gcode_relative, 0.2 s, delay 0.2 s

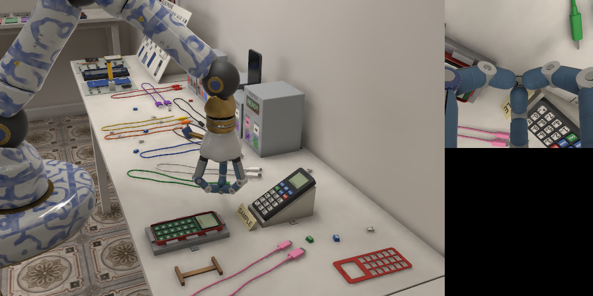R 482 -177 49, 0 0 -100, 100 6 0, 8, tips 0 -12 132, 10 6 132, -10 6 132. Base. Camera 188 -949 567, 32 83 -45, 93 -36 0

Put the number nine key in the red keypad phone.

G91 G1 X-29.8 Y-17.3 Z0.8 A0.2 B0.2 C-16.2 S0.0
M100 (index) -1.0 0.0 -1.0
M100 (middle) 1.0 0.0 -1.0
